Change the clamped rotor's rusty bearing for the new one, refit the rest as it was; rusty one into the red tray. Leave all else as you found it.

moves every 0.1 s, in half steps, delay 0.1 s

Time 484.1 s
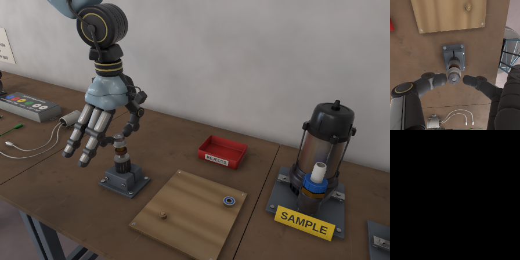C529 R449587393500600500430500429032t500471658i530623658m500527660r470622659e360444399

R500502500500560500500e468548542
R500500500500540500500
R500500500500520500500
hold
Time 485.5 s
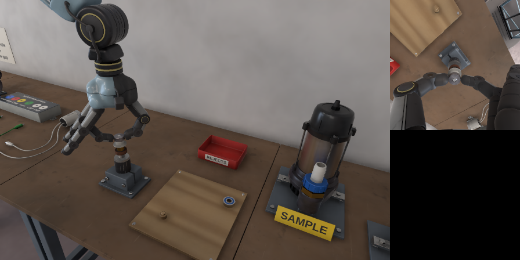C529 R449587393500600500407500463025t500473658i530622660m500521660r470621660e355451405

Rt500506498i500500499m500494497r500501499
Rt500509496i500496503m500489494r500497502
Rt500509495i500493505m500487493r500494505
R500500500500496500500t500510496i500494504m500486494r500493505
R499498499500476500500i500496502m500486494r500495503e507490493
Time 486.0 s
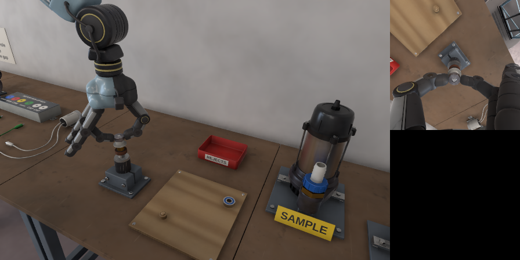C529 R449587393500600500407500463021t500475657i530612668m500520659r470614666e355451405

R499498499500450500500r500496503
R500500500500428500500i500502499r500493504
R500500500501414501500e530458463
R500498497501408501500
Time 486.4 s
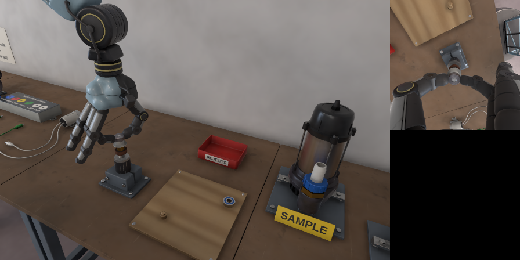C529 R449587393500600500430500428021t500475657i530605672m500519659r470607671e360444400

R500498497500406500500i500502499r500495503
R500500500500406500500r500494503
R500500500500406500500
R500498500500404500500
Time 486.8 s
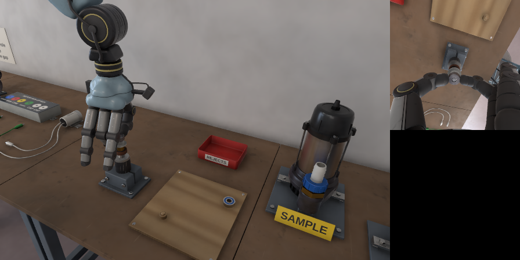C529 R449587393500600500493500400021t500475657i530608670m500519659r470600674e369435390

R500498500500402500500r500497501e537468458
R500500500500400500500
R500500500500400500500r500497501
R499498499499400501500
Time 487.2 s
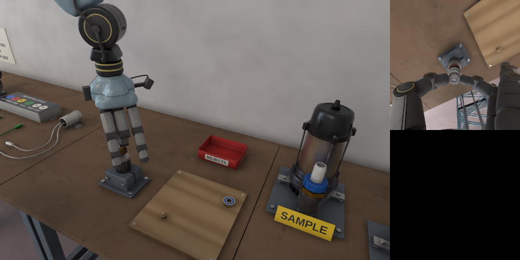C529 R449587393500600500563500422021t500476657i530608670m500520659r470596676e377428380

R500500500499400501500
R500500500501398501500e536482462
R500500500501398501500
R500500500500400500500
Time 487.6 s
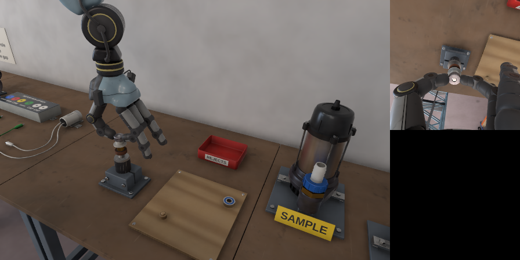C529 R449587393500600500599500488020t500476657i530608670m500520660r470595676e385424372

R500500500500400500500
R499498499501400501500
R500500500500400503500
R499500499500400500500
